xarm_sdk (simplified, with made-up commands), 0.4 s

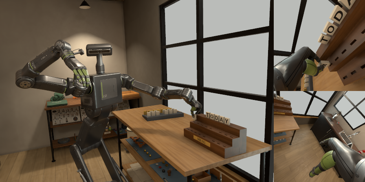R 304 -388 466, 0 0 -100, 100 0 0, 96, tips 15 -12 123, 21 106 124, 4 106 125, -13 107 122, -28 104 102. L 603 343 160, -36 29 -89, -53 -85 -7, 1, tips 16 -35 124, 16 -57 126, 7 -45 63, -10 -43 56, -22 -41 51. Base. Camera 1147 -1007 566, -61 78 -15, 79 61 -6
right.set_servo_cartesian([303.8, -388.3, 465.5, -180.0, -0.1, 90.0])
right.set_gripper_position(850)
right.move_thumb(15.0, -12.1, 123.1)
right.move_index(21.1, 105.7, 124.2)
right.move_middle(4.0, 106.3, 125.3)
right.move_ring(-12.5, 106.7, 121.6)
right.move_little(-28.2, 104.4, 102.2)
left.set_servo_cartesian([602.9, 342.6, 160.5, -175.8, 26.9, -29.9])
left.set_gripper_position(6)
left.move_thumb(16.4, -35.2, 124.0)
left.move_index(15.9, -56.9, 125.7)
left.move_middle(6.8, -44.8, 63.1)
left.move_ring(-10.1, -43.3, 55.7)
left.move_little(-21.6, -41.4, 50.8)
base.move(0.0, 0.0, 0.0)

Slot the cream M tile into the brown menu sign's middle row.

right.set_servo_cartesian([303.7, -388.3, 465.5, -179.9, -0.1, 90.0])
right.move_thumb(14.9, -12.0, 123.1)
left.set_servo_cartesian([602.0, 344.3, 150.2, -176.7, 26.1, -32.4])
left.set_gripper_position(0)
left.move_thumb(17.4, -47.2, 120.0)
left.move_index(18.9, -42.9, 120.7)
left.move_ring(-10.4, -42.7, 55.9)
left.move_little(-21.2, -41.4, 50.8)
base.move(0.1, -0.1, 0.0)
